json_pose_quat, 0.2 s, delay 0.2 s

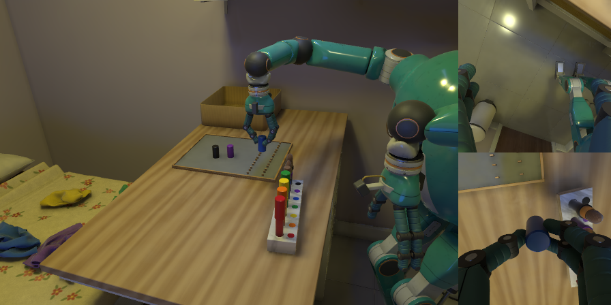R 548 -103 961, -4 0 -100, -88 48 4, 15, tips 0 -16 145, 12 17 147, -12 15 146. L 375 378 955, 0 0 -100, 0 -100 0, 126, tips 0 75 145, 12 -74 147, -12 -74 147. Camera 707 899 1411, -5 -90 -44, -100 8 -4
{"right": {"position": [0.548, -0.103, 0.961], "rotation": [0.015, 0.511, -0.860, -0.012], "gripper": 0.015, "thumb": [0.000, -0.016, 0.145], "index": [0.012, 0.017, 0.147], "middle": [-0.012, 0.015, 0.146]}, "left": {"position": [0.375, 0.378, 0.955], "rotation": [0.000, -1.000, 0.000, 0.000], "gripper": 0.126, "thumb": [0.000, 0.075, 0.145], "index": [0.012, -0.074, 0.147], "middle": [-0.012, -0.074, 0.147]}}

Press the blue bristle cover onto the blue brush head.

{"right": {"position": [0.511, -0.014, 0.974], "rotation": [0.020, 0.510, -0.860, -0.018], "gripper": 0.000, "thumb": [0.000, 0.012, 0.129], "index": [0.012, -0.007, 0.135], "middle": [-0.012, -0.006, 0.136]}}
